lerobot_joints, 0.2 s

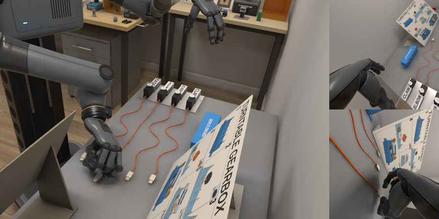R joints 78 44 -93 94 -155 82 -114, 612 -155 20, 22 -61 -76, 98 15 16, 11, tips 17 27 108, 26 66 109, 6 44 75, -13 40 67. L joints 8 57 14 133 56 -97 30, 492 354 244, 0 0 -100, -100 0 0, 96, tips 17 13 122, 29 -106 123, 6 -107 125, -18 -107 121. Torso joints 618. Base. Camera 1064 -432 564, -56 62 -55, 71 70 8
{"right_j1.pos": 77.9, "right_j2.pos": 43.7, "right_j3.pos": -93.4, "right_j4.pos": 94.3, "right_j5.pos": -154.9, "right_j6.pos": 81.6, "right_j7.pos": -113.8, "right_grip.pos": 12, "right_thumb_x.pos": 17.4, "right_thumb_y.pos": 27.0, "right_thumb_z.pos": 107.7, "right_index_x.pos": 25.7, "right_index_y.pos": 65.7, "right_index_z.pos": 109.0, "right_middle_x.pos": 5.6, "right_middle_y.pos": 43.8, "right_middle_z.pos": 75.0, "right_ring_x.pos": -13.1, "right_ring_y.pos": 40.1, "right_ring_z.pos": 66.9, "left_j1.pos": 8.1, "left_j2.pos": 57.2, "left_j3.pos": 14.3, "left_j4.pos": 132.8, "left_j5.pos": 55.6, "left_j6.pos": -96.8, "left_j7.pos": 30.2, "left_grip.pos": 100, "left_thumb_x.pos": 16.9, "left_thumb_y.pos": 12.7, "left_thumb_z.pos": 121.9, "left_index_x.pos": 29.1, "left_index_y.pos": -106.0, "left_index_z.pos": 123.5, "left_middle_x.pos": 5.6, "left_middle_y.pos": -106.9, "left_middle_z.pos": 124.6, "left_ring_x.pos": -18.0, "left_ring_y.pos": -107.0, "left_ring_z.pos": 121.0, "t1.pos": 618.4, "forward.pos": 0.0, "left.pos": 0.0, "turn_left.pos": 0.0}

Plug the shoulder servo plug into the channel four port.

{"right_j1.pos": 78.7, "right_j2.pos": 42.9, "right_j3.pos": -95.1, "right_j4.pos": 93.5, "right_j5.pos": -154.4, "right_j6.pos": 80.8, "right_j7.pos": -112.6, "right_grip.pos": 12, "right_thumb_x.pos": 17.3, "right_thumb_y.pos": 26.9, "right_thumb_z.pos": 107.7, "right_index_x.pos": 25.7, "right_index_y.pos": 66.7, "right_index_z.pos": 108.8, "right_middle_x.pos": 5.6, "right_middle_y.pos": 43.9, "right_middle_z.pos": 75.1, "right_ring_x.pos": -13.1, "right_ring_y.pos": 40.4, "right_ring_z.pos": 67.3, "left_j1.pos": 8.1, "left_j2.pos": 57.2, "left_j3.pos": 14.3, "left_j4.pos": 132.8, "left_j5.pos": 55.6, "left_j6.pos": -96.7, "left_j7.pos": 30.3, "left_grip.pos": 100, "left_thumb_x.pos": 16.9, "left_thumb_y.pos": 12.7, "left_thumb_z.pos": 121.9, "left_index_x.pos": 29.1, "left_index_y.pos": -106.0, "left_index_z.pos": 123.5, "left_middle_x.pos": 5.6, "left_middle_y.pos": -106.9, "left_middle_z.pos": 124.6, "left_ring_x.pos": -18.0, "left_ring_y.pos": -107.0, "left_ring_z.pos": 121.0, "t1.pos": 618.8, "forward.pos": 0.2, "left.pos": 0.0, "turn_left.pos": 0.0}
